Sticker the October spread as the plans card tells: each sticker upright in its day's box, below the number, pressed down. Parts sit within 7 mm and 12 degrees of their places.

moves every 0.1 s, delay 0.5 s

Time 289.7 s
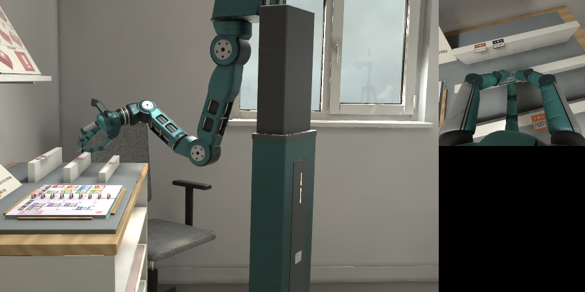C507 R386556701424565508545544578016t500483651i514508651m486508651e491559686

R505503448500500495500
R505502448500500496500
R506503449500501496500
R506503449500501496500
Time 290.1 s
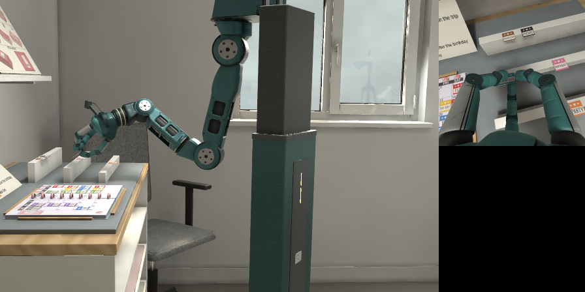C507 R388557678428569509549541577016t500483651i514508651m486508651e494560680

R505503448500501495500
R505503448500501495500
R506502449499500495500
R506503451499500496500
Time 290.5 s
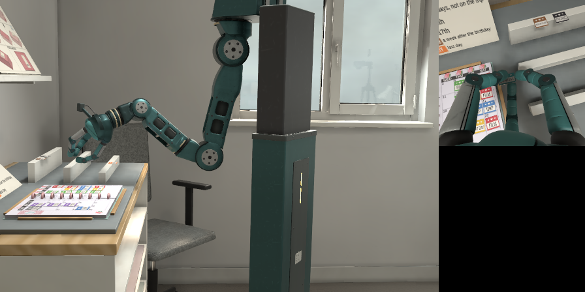C507 R391559656433574510552537577016t500483651i514508651m486508651e492559674

R505508458500501496500
R504514468
R502518480
R501520490
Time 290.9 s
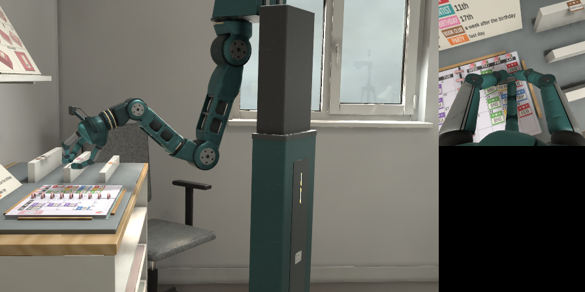C507 R393560633439578511556533576016t500483651i514508651m486508651e486557665

R501513497
hold
R500500500
R500500500500500499500
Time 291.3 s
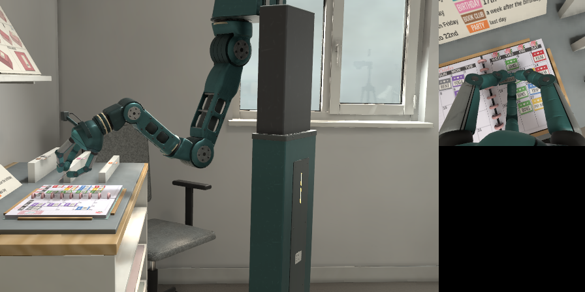C507 R395565616443581512559530575016t500483651i513508651m486508651e484555659

hold
hold
hold
R500505500500500492500
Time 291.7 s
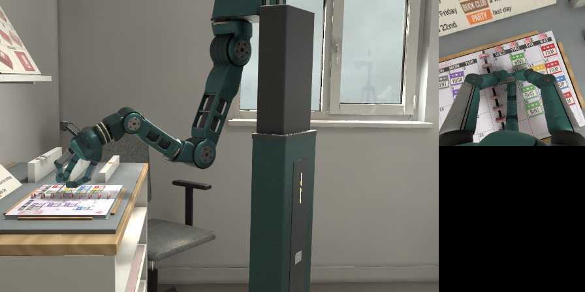C507 R395569615442581512558531575016t500483651i513508651m486508651e485555659

R500511499500500484500
R500511499500500481500
R501509500500500480500
R500506500499500480500
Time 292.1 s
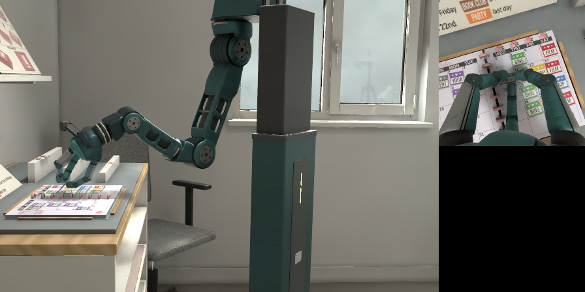C507 R395569615443582512559530575016t500483651i513508651m486508651e485555659

R499503500499500480500
R498502500500500481500
R497501500500500483500
R496499501500499496500t500499501i501501501m500500499
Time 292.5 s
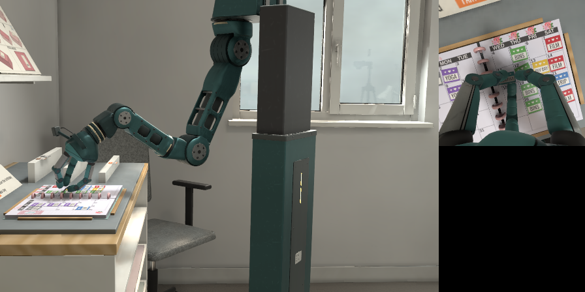C507 R396574615462592511564517575016t500483651i513508651m486508651e476551655

R493495500500498510500t500498501i503502501m498501501
R491496498500496516500t500497501i504502501m496502501
R489499497499495516500t500497500
R491505498499496510500t500498500
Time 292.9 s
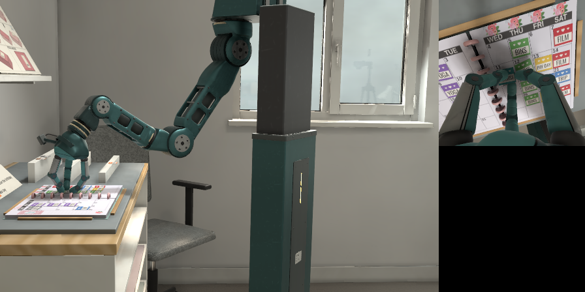C507 R396575615490599511566498575016t500483651i513508651m485508652e464543652

R495510498
hold
R500505500
Rm496502503
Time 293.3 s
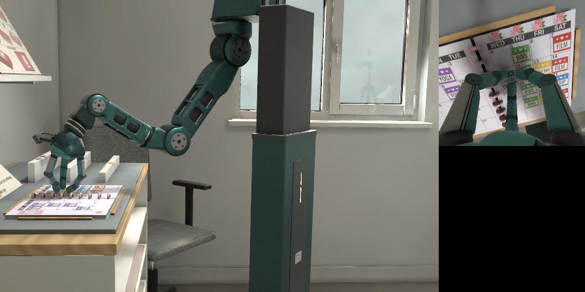C507 R392574614478597510563506578022t500481652i516510652m483510652e468546654

R500504501m495503504
R500502502m494504504
R499491507m493504504
R499479515501500500500m492504504
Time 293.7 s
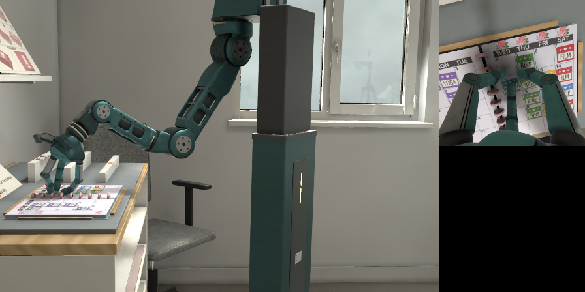C507 R390576613472596508560511579022t500479652i517510652m486508650e469547654

R499478527501497504500m497502501
R499486539501495508500m501499499
R499492548501495509500m503498498
R498493551501495509500
R498494552501494509500
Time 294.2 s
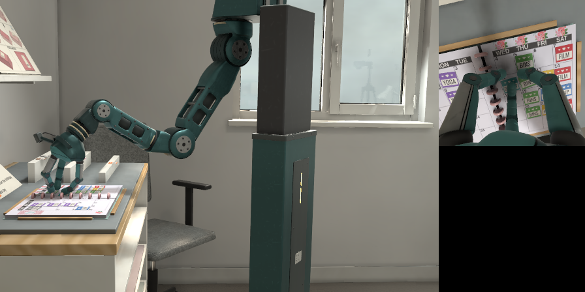C507 R390573615472596509560511579025t500479652i517510652m481511653e468547655

R498495552501494509500
R498495552502495509500
R498494553502495508500
R498494553501495508500
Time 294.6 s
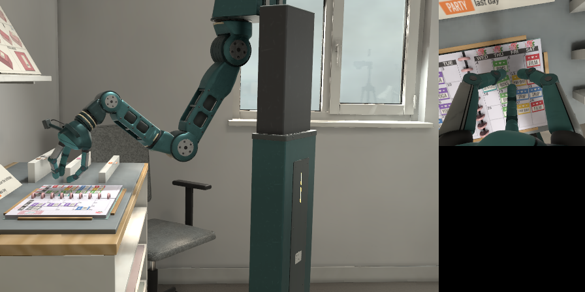C507 R389567633461592508553516583025t500479652i518510652m481511653e474552665

R497495552501495509500
R497494552501494509500
R498494552502494508500
R498495553502495508500
